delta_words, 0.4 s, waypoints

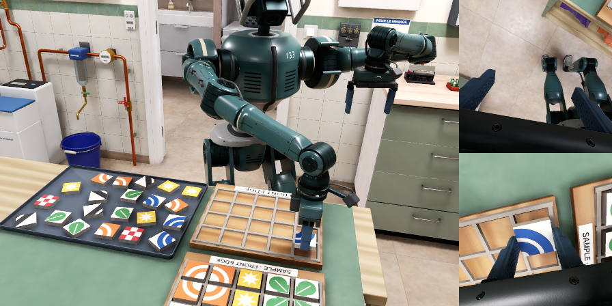R 197 582 706, 0 100 -1, -21 -1 -98, 47. L 428 396 1079, 0 100 0, -100 0 -5, 110. Base. Camera 640, 1 46 89, 100 -3 0

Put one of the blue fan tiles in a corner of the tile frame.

R right 1 down 3 near 1 close 9 L right 0 B500500500
